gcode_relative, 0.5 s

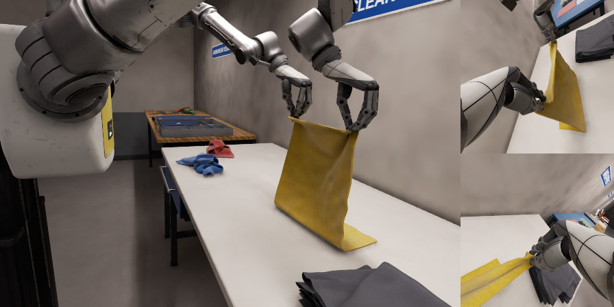R 662 -232 1144, 9 0 -100, 57 -82 5, 0, tips 17 40 135, 27 55 136, 8 55 136, -11 51 132. L 662 17 1145, 9 0 -100, -58 82 -5, 0, tips 17 -45 135, 29 -58 137, 6 -57 135, -11 -52 132. Base. Camera 180 -733 1227, 33 91 -24, 94 -33 3

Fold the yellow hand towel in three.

T1 G91 G1 X2.8 Y0.0 Z-1.6 A0.0 B0.1 C0.0 S0.0
T2 G91 G1 X3.0 Y0.1 Z-1.5 A0.0 B0.2 C0.0 S0.0
M100 (base) -16.6 0.1 0.0
